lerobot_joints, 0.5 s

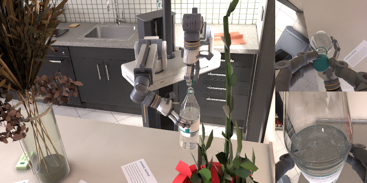R joints 36 85 9 61 -87 -4, 525 -256 165, 53 69 -49, 79 -61 0, 77, tips 0 -48 146, 12 46 146, -12 46 147. L joints -41 114 273 0 -113 165, 532 -246 354, 1 0 -100, 56 -83 0, 20, tips 0 21 145, 12 -13 146, -12 -20 146. Torso joints 680. Camera 1329 -844 918, -78 35 -52, 45 89 -9
{"right_j1.pos": 36.5, "right_j2.pos": 85.4, "right_j3.pos": 8.7, "right_j4.pos": 61.1, "right_j5.pos": -86.8, "right_j6.pos": -3.7, "right_grip.pos": 61, "right_thumb_x.pos": 0.0, "right_thumb_y.pos": -48.4, "right_thumb_z.pos": 145.6, "right_index_x.pos": 11.5, "right_index_y.pos": 45.7, "right_index_z.pos": 146.5, "right_middle_x.pos": -11.5, "right_middle_y.pos": 46.4, "right_middle_z.pos": 146.7, "left_j1.pos": -40.9, "left_j2.pos": 113.8, "left_j3.pos": 272.6, "left_j4.pos": -0.4, "left_j5.pos": -113.5, "left_j6.pos": 164.5, "left_grip.pos": 16, "left_thumb_x.pos": 0.0, "left_thumb_y.pos": 21.1, "left_thumb_z.pos": 144.7, "left_index_x.pos": 11.5, "left_index_y.pos": -12.8, "left_index_z.pos": 146.0, "left_middle_x.pos": -11.5, "left_middle_y.pos": -19.9, "left_middle_z.pos": 146.2, "t1.pos": 679.6}

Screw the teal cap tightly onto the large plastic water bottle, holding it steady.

{"right_j1.pos": 36.5, "right_j2.pos": 85.5, "right_j3.pos": 8.6, "right_j4.pos": 61.2, "right_j5.pos": -87.0, "right_j6.pos": -3.6, "right_grip.pos": 50, "right_thumb_x.pos": 0.0, "right_thumb_y.pos": -27.8, "right_thumb_z.pos": 143.8, "right_index_x.pos": 11.5, "right_index_y.pos": 28.4, "right_index_z.pos": 144.7, "right_middle_x.pos": -11.5, "right_middle_y.pos": 29.3, "right_middle_z.pos": 145.7, "left_j1.pos": -40.8, "left_j2.pos": 113.4, "left_j3.pos": 270.6, "left_j4.pos": -0.4, "left_j5.pos": -113.1, "left_j6.pos": 164.4, "left_grip.pos": 4, "left_thumb_x.pos": 0.0, "left_thumb_y.pos": 3.8, "left_thumb_z.pos": 138.1, "left_index_x.pos": 11.5, "left_index_y.pos": -1.7, "left_index_z.pos": 141.9, "left_middle_x.pos": -11.5, "left_middle_y.pos": -2.9, "left_middle_z.pos": 140.1, "t1.pos": 679.7}
